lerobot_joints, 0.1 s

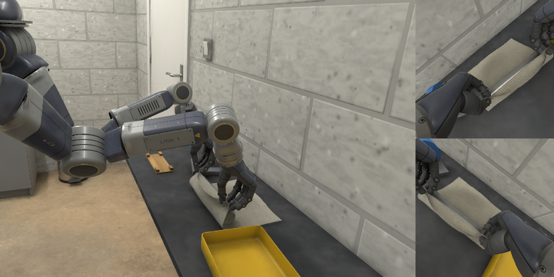R joints -40 52 59 74 -25 -86 -22, 568 -88 73, -28 13 -95, 95 18 -25, 2, tips 16 43 122, 20 60 125, 4 60 125, -12 55 122, -27 57 109. L joints -25 41 34 75 -7 -90 -12, 568 115 70, -27 -14 -95, -95 16 25, 0, tips 18 -42 123, 23 -57 125, 4 -55 124, -12 -50 121, -27 -53 109. Torso joints 593. Base. Camera 257 -754 483, 34 88 -32, 94 -34 5
{"right_j1.pos": -39.9, "right_j2.pos": 51.5, "right_j3.pos": 58.8, "right_j4.pos": 73.8, "right_j5.pos": -25.1, "right_j6.pos": -86.0, "right_j7.pos": -22.3, "right_grip.pos": 2, "right_thumb_x.pos": 16.2, "right_thumb_y.pos": 42.9, "right_thumb_z.pos": 121.8, "right_index_x.pos": 20.4, "right_index_y.pos": 60.2, "right_index_z.pos": 124.7, "right_middle_x.pos": 4.0, "right_middle_y.pos": 60.3, "right_middle_z.pos": 124.8, "right_ring_x.pos": -12.3, "right_ring_y.pos": 54.9, "right_ring_z.pos": 121.9, "right_little_x.pos": -27.0, "right_little_y.pos": 57.0, "right_little_z.pos": 109.4, "left_j1.pos": -24.7, "left_j2.pos": 41.2, "left_j3.pos": 33.5, "left_j4.pos": 75.1, "left_j5.pos": -7.0, "left_j6.pos": -90.4, "left_j7.pos": -12.0, "left_grip.pos": 0, "left_thumb_x.pos": 17.9, "left_thumb_y.pos": -42.0, "left_thumb_z.pos": 122.9, "left_index_x.pos": 23.4, "left_index_y.pos": -57.0, "left_index_z.pos": 125.4, "left_middle_x.pos": 3.7, "left_middle_y.pos": -55.1, "left_middle_z.pos": 124.3, "left_ring_x.pos": -12.2, "left_ring_y.pos": -50.5, "left_ring_z.pos": 121.5, "left_little_x.pos": -27.1, "left_little_y.pos": -52.6, "left_little_z.pos": 108.8, "t1.pos": 592.5, "forward.pos": 0.0, "left.pos": 0.0, "turn_left.pos": 0.0}

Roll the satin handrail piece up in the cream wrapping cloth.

{"right_j1.pos": -31.6, "right_j2.pos": 58.4, "right_j3.pos": 56.2, "right_j4.pos": 57.9, "right_j5.pos": -30.8, "right_j6.pos": -85.9, "right_j7.pos": -16.5, "right_grip.pos": 0, "right_thumb_x.pos": 18.7, "right_thumb_y.pos": 64.6, "right_thumb_z.pos": 110.9, "right_index_x.pos": 20.1, "right_index_y.pos": 45.1, "right_index_z.pos": 119.0, "right_middle_x.pos": 4.5, "right_middle_y.pos": 53.1, "right_middle_z.pos": 121.6, "right_ring_x.pos": -12.3, "right_ring_y.pos": 55.7, "right_ring_z.pos": 121.9, "right_little_x.pos": -27.1, "right_little_y.pos": 56.9, "right_little_z.pos": 109.4, "left_j1.pos": -19.9, "left_j2.pos": 49.8, "left_j3.pos": 32.3, "left_j4.pos": 59.9, "left_j5.pos": -11.4, "left_j6.pos": -90.3, "left_j7.pos": -8.7, "left_grip.pos": 0, "left_thumb_x.pos": 18.7, "left_thumb_y.pos": -67.7, "left_thumb_z.pos": 109.7, "left_index_x.pos": 19.9, "left_index_y.pos": -40.5, "left_index_z.pos": 118.3, "left_middle_x.pos": 4.0, "left_middle_y.pos": -48.6, "left_middle_z.pos": 121.7, "left_ring_x.pos": -12.2, "left_ring_y.pos": -50.8, "left_ring_z.pos": 121.5, "left_little_x.pos": -27.1, "left_little_y.pos": -53.5, "left_little_z.pos": 108.8, "t1.pos": 592.5, "forward.pos": 0.0, "left.pos": 0.0, "turn_left.pos": 0.0}
